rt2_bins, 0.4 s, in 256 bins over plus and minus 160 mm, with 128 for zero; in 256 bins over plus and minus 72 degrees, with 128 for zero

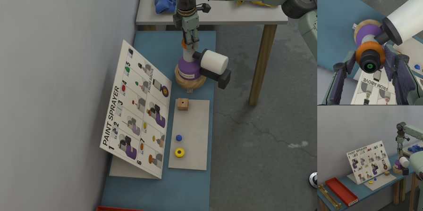R 813 -16 231, 0 0 -100, -80 60 0, 53. Base. Camera 380 692 1143, 36 -39 -85, -85 -52 -12

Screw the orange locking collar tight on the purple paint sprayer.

0 128 128 128 128 128 123 162 128 128 128
